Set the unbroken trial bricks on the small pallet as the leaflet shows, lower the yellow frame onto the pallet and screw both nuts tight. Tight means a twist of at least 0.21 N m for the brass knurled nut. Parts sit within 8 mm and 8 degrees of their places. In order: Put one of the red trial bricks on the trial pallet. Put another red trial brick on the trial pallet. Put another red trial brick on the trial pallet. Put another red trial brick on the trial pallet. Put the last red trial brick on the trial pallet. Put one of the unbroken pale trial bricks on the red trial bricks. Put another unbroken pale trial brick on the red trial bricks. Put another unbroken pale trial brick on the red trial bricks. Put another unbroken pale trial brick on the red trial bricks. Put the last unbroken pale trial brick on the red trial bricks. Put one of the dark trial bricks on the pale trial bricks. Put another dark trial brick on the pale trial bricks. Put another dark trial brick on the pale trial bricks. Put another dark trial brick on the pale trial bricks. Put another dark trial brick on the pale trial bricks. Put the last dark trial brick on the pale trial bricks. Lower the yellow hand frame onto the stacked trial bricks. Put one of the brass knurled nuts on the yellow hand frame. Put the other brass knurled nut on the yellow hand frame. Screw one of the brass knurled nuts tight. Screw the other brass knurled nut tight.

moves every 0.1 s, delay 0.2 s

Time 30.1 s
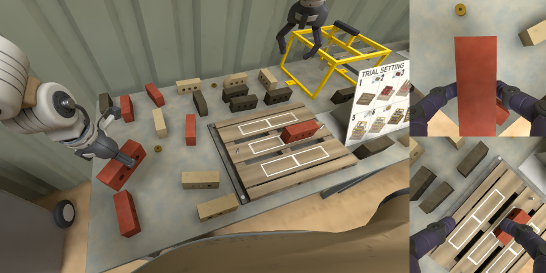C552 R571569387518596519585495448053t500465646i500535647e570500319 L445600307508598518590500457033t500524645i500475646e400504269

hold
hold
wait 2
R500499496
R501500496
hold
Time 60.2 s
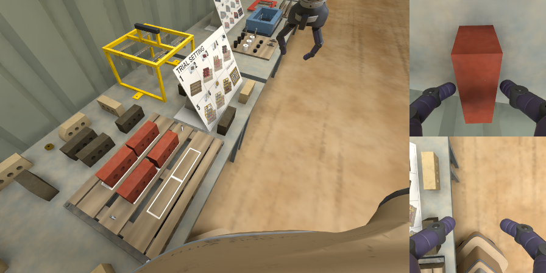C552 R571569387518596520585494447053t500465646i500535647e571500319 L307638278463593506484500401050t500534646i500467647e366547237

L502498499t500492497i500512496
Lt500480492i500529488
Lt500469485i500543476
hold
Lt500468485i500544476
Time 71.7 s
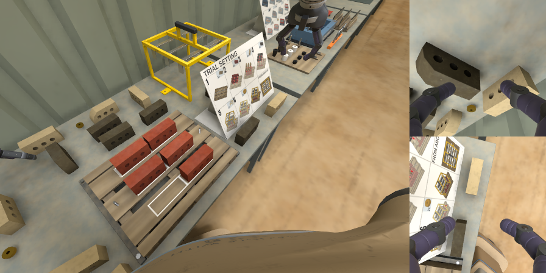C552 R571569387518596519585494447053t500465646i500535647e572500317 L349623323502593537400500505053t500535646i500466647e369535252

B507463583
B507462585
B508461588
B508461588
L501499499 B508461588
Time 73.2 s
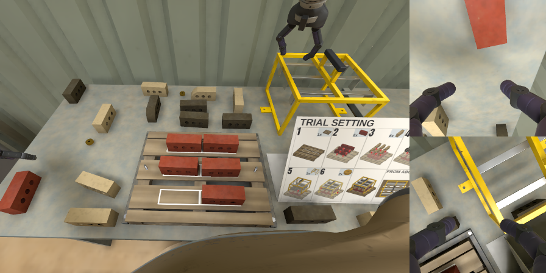C552 R571569387518596519585494447053t500465646i500535647e571500317 L349623323502593537400500505053t500535646i500466647e369535251

B503482540
B502485533
B502488525
B502492516
B501496508
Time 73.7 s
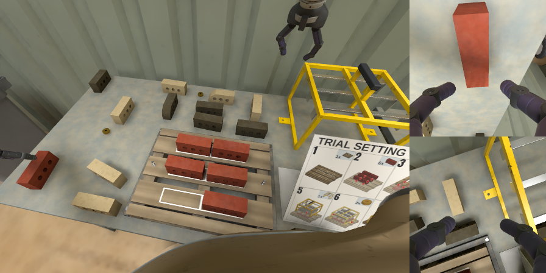C552 R571569387518596519585494447053t500465646i500535647e571500318 L349623323502593537400500505053t500535646i500466647e370535250

hold
hold
hold
hold
hold
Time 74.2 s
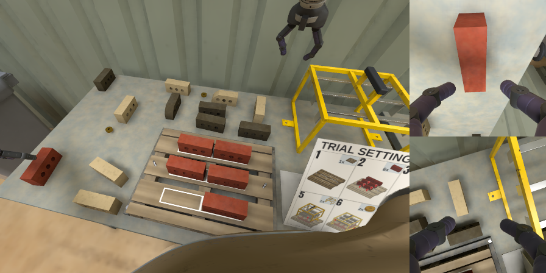C552 R571569387518596519585494447053t500465646i500535647e571500319 L349623323502593537400500505053t500535646i500466647e370535249

R500508500501499500500 L505506500500499500500
R498518502501497500500 L508516501
R497533505502494500500 L507527501500499500500
R496545507503493500500e512527511 L504533499
R495554509504491500500e514536513 L501529498
R494556510505491500500e511541513 L501518498t500494500i500506500
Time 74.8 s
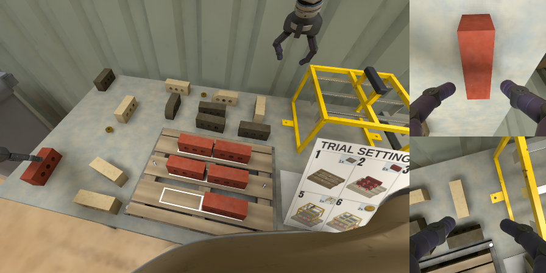C552 R570576388518596521587495451053t500465646i500535647e573503321 L351629324501593537400500504053t500535646i500466647e372539251

R494558511505490501500e509544511 L501509498t500488500i500512500
R494558511505490501500e504544509 Li500512500
R495556510505491501500 L501500499t500497500i500505499
R494550509505492501500 Lt500489496i500518494
R496537507504493501500 Lt500477490i500534484
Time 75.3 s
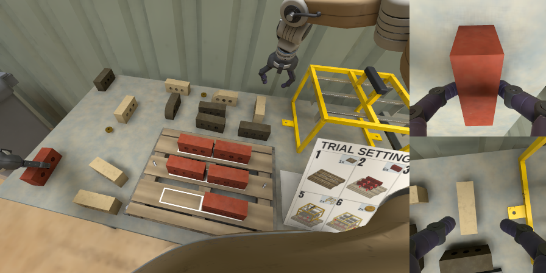C552 R567605394514594530594498465053t500465646i500534647e579522326 L351639324501593537400500503037t500527646i500474647e374546253

R497526505503495500500 Lt500469486i500542477
R498513502
L502496498t500469486i500543477
L503488498
R501498498 L505477498501501500500
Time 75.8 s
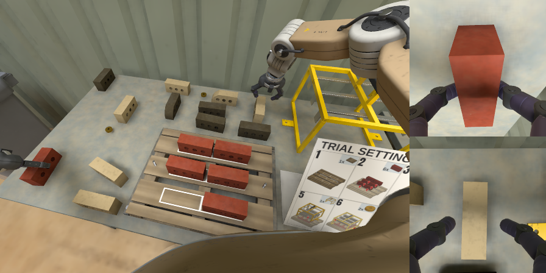C552 R564623398510593536597499474053t500465646i500534647e577534327 L351639324501593537400500504033t500525645i500475645e374546253

L513467496501505500500
L524461492500509500500
L539464490500515500500
L550471488500519500500
L556481486500522499500
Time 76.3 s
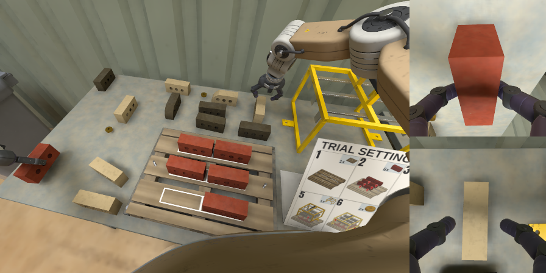C552 R564623398510593536597500474053t500465646i500534647e578534327 L356629322503593538400500509033t500525645i500475646e370538247

L558486486499523499500e499487498
L560488486499524499500e502489503
L560489486500523500500e504492506
L560490486500523499500e505493509
L560490486500523499500e508493514
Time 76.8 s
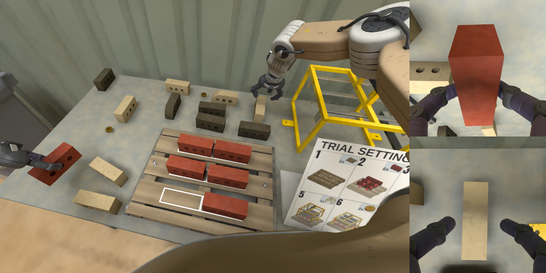C552 R564623398510593536597500474053t500465646i500534647e578534327 L383620316516593534411499545033t500525645i500475646e367530242

L559489487500524499500
L559490486500524500500
L559490487500523500500
L559490487499523499500
L560490486499523499500
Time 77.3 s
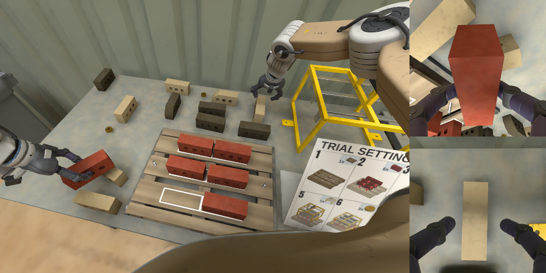C552 R564623398510593536597500474053t500465646i500534647e577534327 L413616309528593525436499577033t500525645i500475646e370526248

L559490486500523499500e526493530
L559490486500523499500e530491531
L558489486500523500500
L559489486500523500500
L558490487500522499500
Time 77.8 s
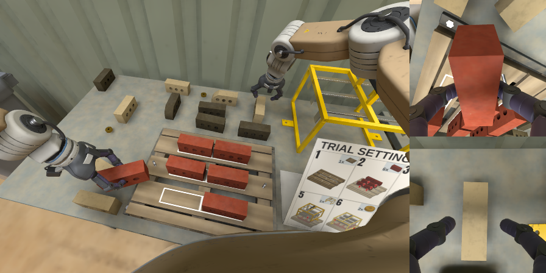C552 R564623398510593536597500474053t500465646i500534647e577534327 L443612303536593511471500596033t500525645i500475646e381523262

L557490487500522499500
L553490487500521499500
L542492489500517499500
L529494492500511499500
L514495495501506500500
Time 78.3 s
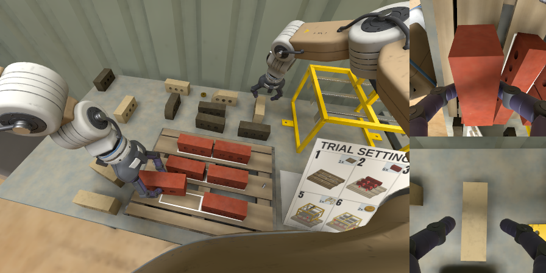C552 R564623398510593536597500474053t500465646i500534647e577534327 L472608296537593496511500599033t500525645i500475646e401520276

hold
hold
L499498499500499499500
hold
hold
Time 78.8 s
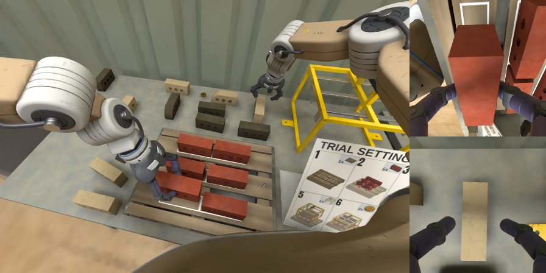C552 R564623398510593536597500474053t500465646i500534647e577534327 L480607294536593492522500598033t500525645i500475646e408520279

hold
L498498498
R499497498 L496498498
Le501497500
hold
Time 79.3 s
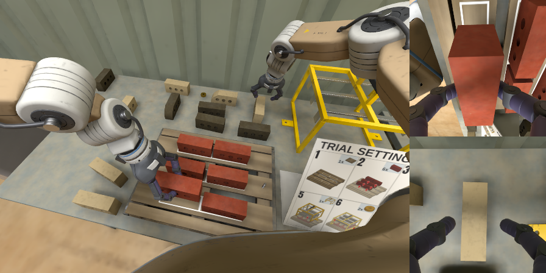C552 R564623398510593536597500474053t500465646i500534647e577534327 L480607294537593492521500598033t500525645i500475646e408520279

R500498498
hold
R499501498500499500500 L500500499
R497510498 L499507499
R497520498500499500500 L499517498
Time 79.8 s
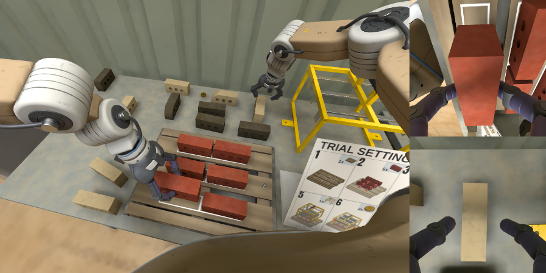C552 R564623399510593536597500474053t500465646i500534647e577534327 L480607294537593492521500598033t500525645i500475646e407520278

R498530497 L499529498
R499530497 L499533499500501500500
R500524497 L499530499
R500515498t500509500i500490500 L499524498e505514503
R500506498t500511500i500488500 L499516498e504509502
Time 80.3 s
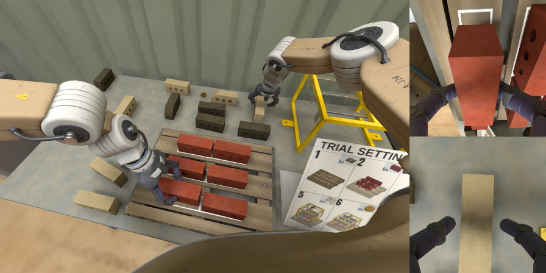C552 R563635399509593536597500475053t500465646i500534647e573542327 L480618294537593492521500598033t500525645i500475646e409527280

Rt500511500i500488500 L499509498t500481493i500528489
Rt500504499i500493498 L499504499t500497499i500505499
R500499497t500515494i500478491 Lt500502500i500499500
Rt500526489i500463481 Lt500504500i500497500
Rt500530486i500459477 L500496498t500507500i500493500
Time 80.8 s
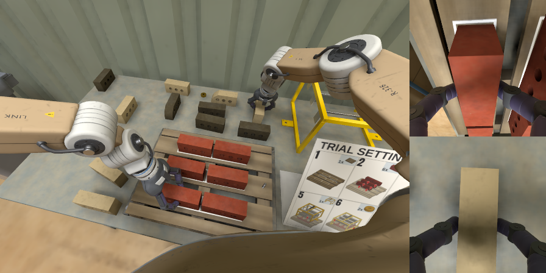C552 R563639399509593536597500475036t500473646i500526647e571546327 L480627294537593492522500598034t500526645i500475646e411533281

Rt500532486i500457477 L499488498t500508500i500492500
R500494496 L498478499t500505501
R500485496 L496470500500500501500i500497501
R499473496e509486501 L491469501500501502500
R497461494 L482476505501502503500
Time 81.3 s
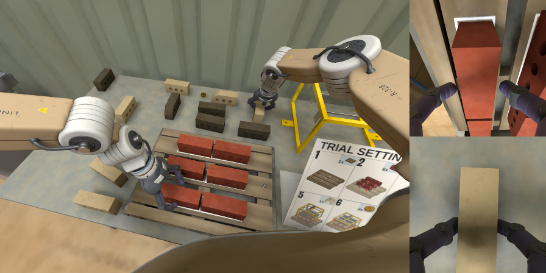C552 R563640398509593536597500475033t500475645i500524646e571546327 L480623294537593492522500598052t500534645i500466646e410530281

R494457486 L471488508501504505500
R488460474 L459498514501505506500
R483468463500499500500 L450504517502506508500
R478473454 L445507519503507509500
R476474450 L444507520503508509500
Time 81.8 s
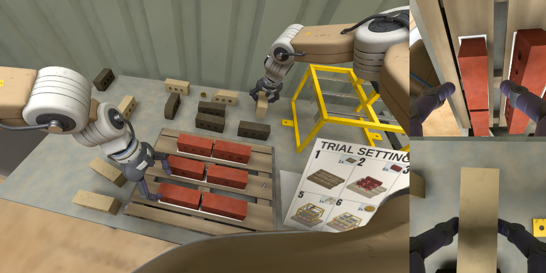C552 R561623394509593537597500475033t500475645i500525646e581533326 L468614298530595492526500597053t500535646i500465647e405521278

R475475448 L444508520503507509500e498494498
R475476449499499500500 L445508520504507509500e498499499
R475476449e490478499 L445507519505507509500e495505499
R474476448e482469499 L445508518504507509500e492512499
R474475447499500500500e474464497 L447507518504507509500e492514500
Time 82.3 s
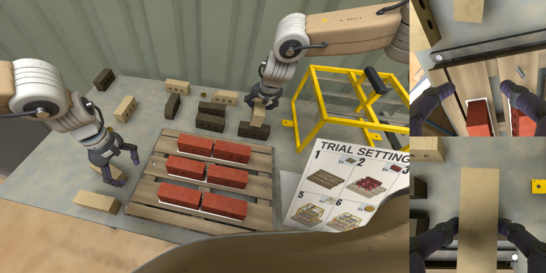C552 R549612370508592538597500477033t500475645i500525646e587524324 L440619310515599494538500592053t500535646i500465647e402518276

R475476447e470463495 L454506515504506508500e494514501
R476476447499499500500e464461492 L466505511504504506500e498511499
R476476447e462463489 L479502507503502504500e499508501
R477477449e461466486 L490500502
R480480455e462468482
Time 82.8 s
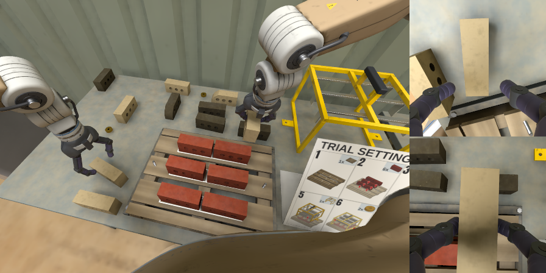C552 R537601344507592538598501479033t500475645i500525646e576507322 L416622319502600499548500588053t500535646i500465647e397524274

R485484465499500499500e471475484
R491489477e482486489 L501499499
R496494488e493495496
R499497495e499499500 L501499499
R500498498499500500500e501501501
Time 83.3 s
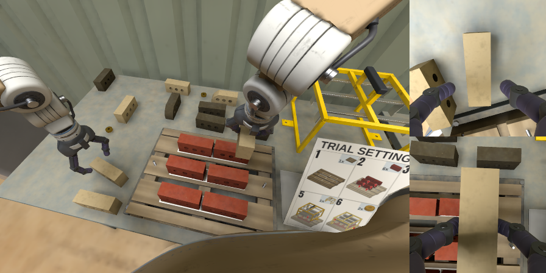C552 R529592326507592538598501479033t500475645i500525646e560493315 L413623320500600500548500587053t500535646i500465647e397525275

Re501501501
hold
hold
hold
R500498499
L501499498
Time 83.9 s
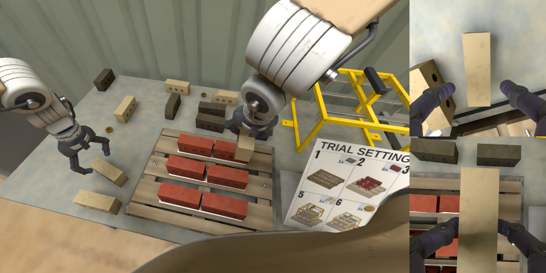C552 R528592325508593537598500479033t500475645i500525646e559493314 L413623320500600500548500587053t500535646i500465647e397525275

hold
hold
hold
R500505498 L500507500
R500515498 L500517501500499500500
R501526498 L500528500500498500500
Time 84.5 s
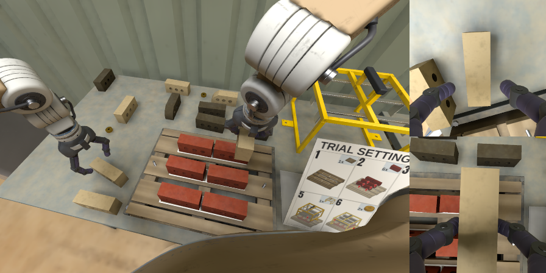C552 R528592325508593537598500479033t500475645i500525646e559493315 L413623320500600500548500587053t500535646i500465647e397525275

R501533499 L500532500e505531505
R501533498 L501529499500499500500e506529503
R500526498 L500519498t500494500i500506500e505519503
R500517497 L500508498t500488500i500512500e504508502
R501512498t500523491i500465485 L501503498t500488500i500513500e503505500
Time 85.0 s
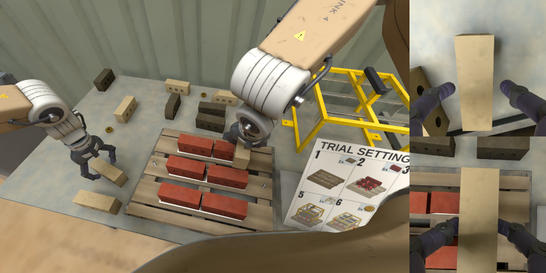C552 R528606325508593536598500479033t500475645i500525646e553504320 L413637320500600499547501588053t500535646i500465647e399536276

R501506498t500508498i500487497 Lt500496499i500507498
Rt500499500i500501500 Lt500488495i500521492
Rt500497500i500503500 Lt500477490i500537483
R500498499t500496500i500505500 Lt500470486i500544477
R501491499t500492500i500508500
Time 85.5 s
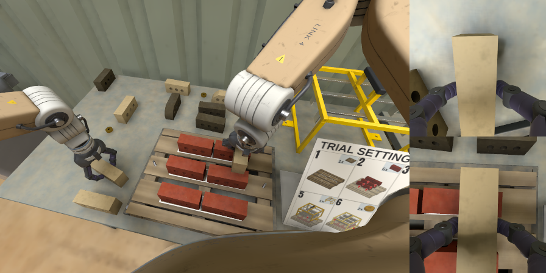C552 R528613325508593537598500479036t500473645i500525646e551509322 L413639320500600499547500589035t500525646i500473647e400538277

R501482499 L501496499t500470486i500545476
R503469499500501500500t500496500e514473490 L502488498
R507460500499502500500i500502500e524466487 L504478496500501500500
R517456503497505500500 L512465490500504500500
R527458507496509501500 L522457483500506500500
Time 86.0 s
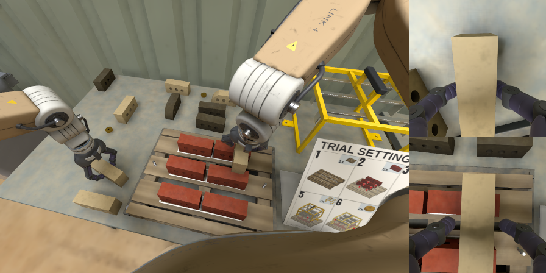C552 R529606325508593537598500479052t500465645i500534646e554503320 L414638320500600499547500589033t500524645i500474646e400537276

R537460511495512502500 L533456478500509500500
R542463512494514502500 L538460474500510500500
R542464512493514502500 L542463471499512500500
R537469510494512502500 L542467470499512500500
R529475508495510501500e530498484 L543468469499512500500
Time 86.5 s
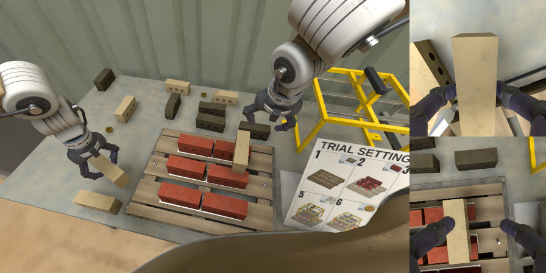C552 R543585329510595529593501464053t500465645i500534646e581491312 L425620312500600501557499582033t500524645i500474646e396524274

R520482505497507500500 L543469468499512500500
R509490502499504500500 L542469469499512500500
L542469469499512500500
L541470470499512500500e527476502
L539471471499511499500e530469497
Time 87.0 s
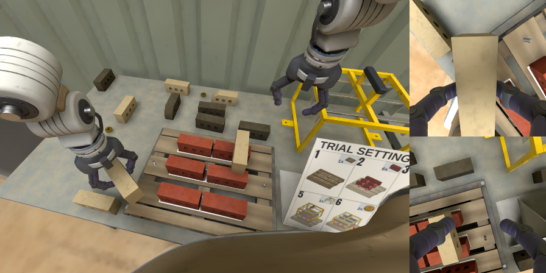C552 R555575333511597520587501450053t500465645i500534646e596490304 L447604297499600501573500569033t500524645i500474646e403513275

L531476476499509499500e525473495
L521483483499506500500
L510491491499503500500
L503496496
hold
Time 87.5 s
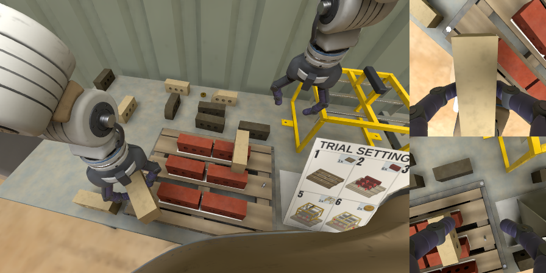C552 R555575333511597520586500450053t500465645i500534646e596490305 L463593286499600501583500555033t500524645i500474646e415501274

hold
hold
B500501495
B500502484
B501504472
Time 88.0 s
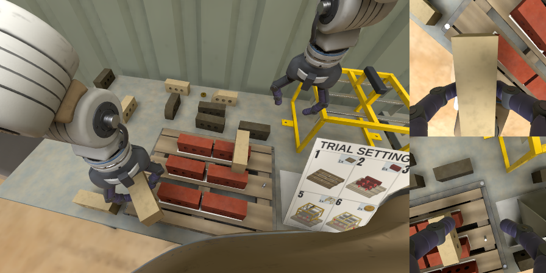C552 R555575333511597520586500450053t500465645i500534646e596490304 L465592285499600500584501555033t500524645i500474646e417500274

B501507460
B502509450
B502510441
B502510434
B502512425
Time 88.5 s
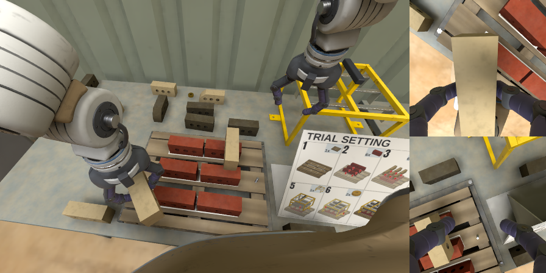C552 R555575333511597520586500450053t500465645i500534646e596490304 L465592285499600500584501555033t500524645i500474646e416501274

B502512421
B503513416
B503514416
B503514416
B502513420
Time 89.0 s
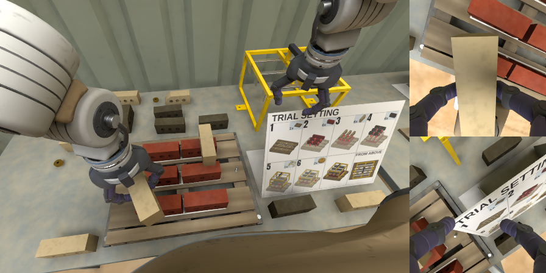C552 R555575333511597520586501450053t500465645i500534646e596490304 L465592285499600500584501555033t500524645i500474646e416501274

B503512423
B502511430
B502510438
B501509447
B501507458
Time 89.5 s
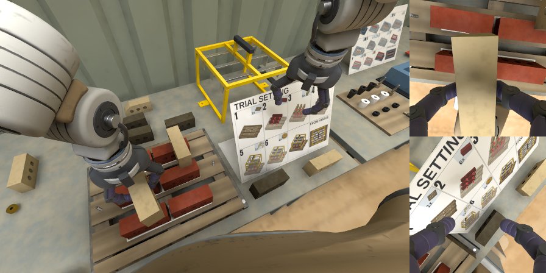C552 R555575333511597520587501450053t500465645i500534646e596490304 L465592285499600500584501555033t500524645i500474646e417501274

B501505468
B501503480
hold
hold
hold
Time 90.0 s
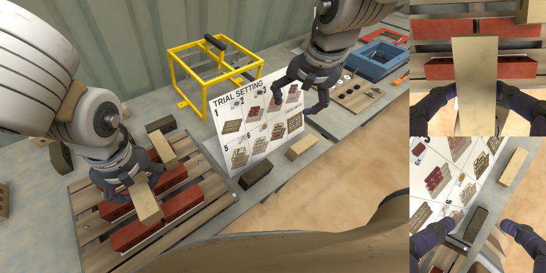C552 R555575333511597520587501450053t500465645i500534646e596490305 L465592285499600500584501555033t500524645i500474646e417501275

R506506500499502500500 B500500500
R514516503498505501500
R525529508497509502500
R534539511496511503500
R540546512495513504500
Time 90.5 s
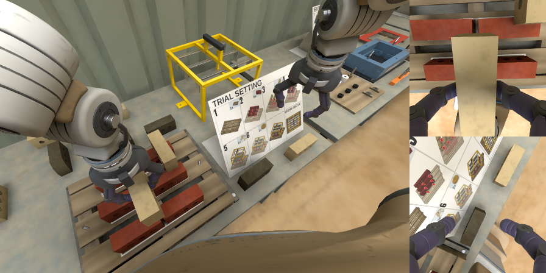C552 R559580334511598517584500446053t500465645i500534646e598493306 L465592285500600500584500555033t500524645i500474646e417501275

R542548512495514504500
R543550512496514504500
R543549513497514504500e524542496
R542547512497514505500e522543494
R539544511497513504500e516538495
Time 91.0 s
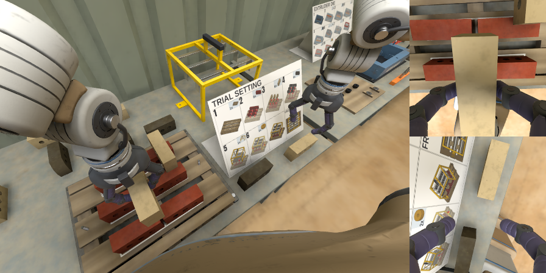C552 R579604341506600505569500428053t500465645i500534646e612512307 L465592285499600500584500555033t500524645i500474646e416500274

R531534508498510503500e509527497
R522523506499507502500e504518499
R510510503e503509499
hold
R499498499501500500500
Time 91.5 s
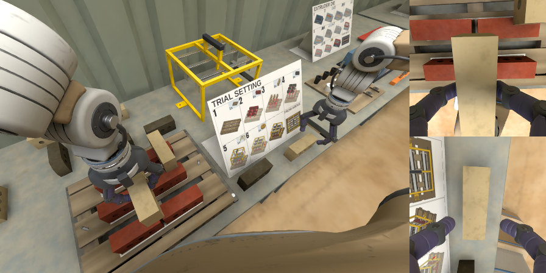C552 R595623346500600499555499417053t500465645i500534646e618528305 L464592285499600500584500555033t500524645i500474646e416500274

hold
R499500499 L500499499
R498507500 L499505499
R497516501e495511507 L498514499
R497527500e493514509 L498526499
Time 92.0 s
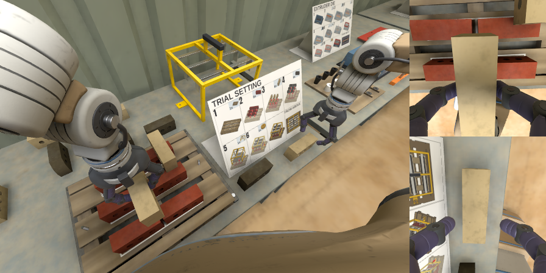C552 R595624346500600500555500416053t500465645i500534646e619529304 L464593285499600500584500555033t500524645i500474646e416501274

R498533499e493517508 L498533500e503513508
R499528499e494516506 L499532499e503525511
R500518498t500505500i500494500 L499525499e501525510
R499508498t500511500i500488500 L500518498e500520508
R499503498t500511500 L499513498t500477491i500535484e501510504
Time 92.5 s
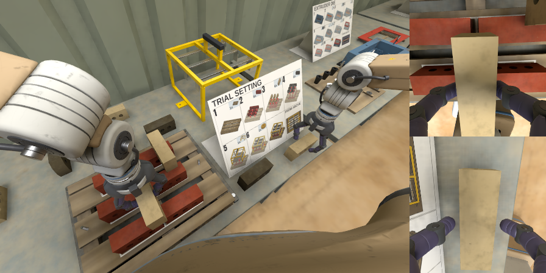C552 R595637347500600499555499416052t500465645i500534646e616536308 L464607285499600499584501555033t500524645i500475646e418509278

Rt500501500i500499500 L499506498t500492498i500513497e500505502
Rt500507498i500488496 Lt500501500i500499500e501500500
Rt500520493i500471488 Lt500503500i500497500
Rt500531487i500458478 L499498499t500505500i500496500
Rt500530487 L499490499t500509500i500493500
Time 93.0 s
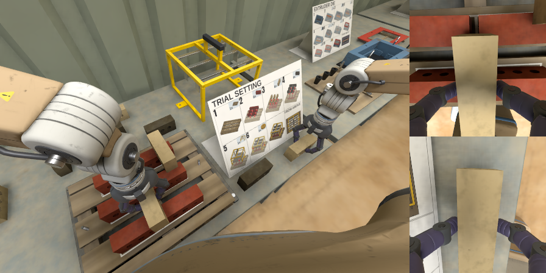C552 R595639347500600500555500416036t500473645i500525646e616537308 L464612285500600500584500555037t500526645i500473647e418515281

R499496499t500532486i500458478 L499480498500499499500
R499487498t500531486 L496471498500497499500t500504501i500496500
R496476497501499500500i500457477 L491468499500494500500
R486464493501495500500 L481475499500488500500
R475457489500491500500 L470487499499481499500
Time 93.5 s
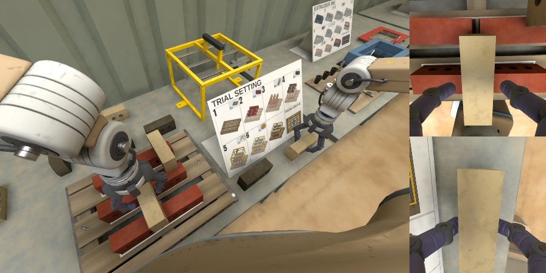C552 R594637346500600500555500417033t500475645i500525646e616537307 L463604285500600500582500557052t500535646i500466646e416510278

R461459484499485500500 L458499500498473499500
R452466479499481500500 L449506502498468499500
R447474476499479500500 L445509502499465498500
R445479475500478500500e475484520 L445510501499464498500t500501500
R444481474500478500500e468479523 L445509500499464498500
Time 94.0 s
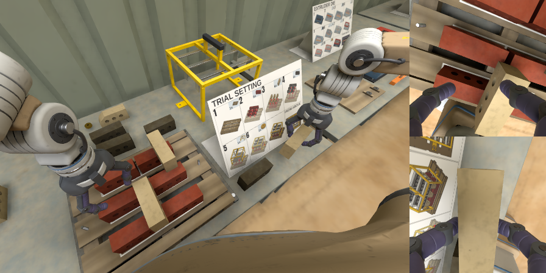C552 R578619340500600501573501431033t500475645i500525646e616530307 L444601286502600498551500586052t500534646i500466646e399508271

R444481474499477500500e462479524 L444509501500464499500
R443481474499477500500e456482524 L443509501500463499500
R443482474499477501500e450476520 L444510501500463498500
R443482474499477501500e445475517 L443509501501463498500
R444481474499477500500e444480514 L443509500501463499500
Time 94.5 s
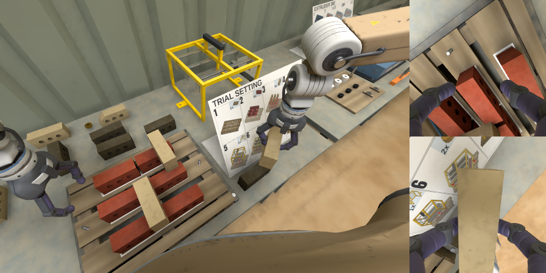C552 R550611327500600501594500465033t500475645i500525646e601521318 L416606288507600500489501599053t500535646i500466646e377516255

R444481474500478500500e443484510 L445509500501463499500
R444482474500477501500e442485504 L445510501502463499500
R444482474499477501500e441485498 L445509501502463499500
R445482475499478501500e444487494 L446508501502464500500
R447482476500478501500e447488490 L447508502502464500500
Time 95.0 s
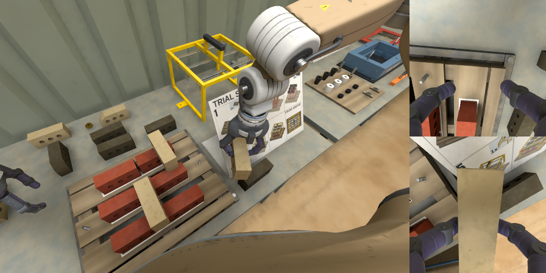C552 R522603315500600501600500505033t500475645i500525646e572511324 L388612289508599507430501571053t500535646i500466646e366523238

R448482476500478501500e448489485 L448509502502464500500
R448482476500478501500e450490481 L448508502503463500500
R451483477500480501500e454491479 L448508502503463501500
R462486481500484501500e464493481 L447508502503464502500
R475490487500489501500e477495486 L448508503502464502500
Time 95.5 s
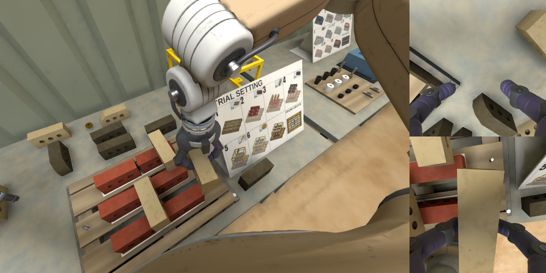C552 R494595303500600500590500543033t500475645i500525646e545504318 L360617290503599514401501514053t500535646i500466646e363528230

R488494494499494501500 L451507503502466502500
R497496498 L455506504503468502500
L466504503502475502500
L477502502501483502500
L490500502501492501500
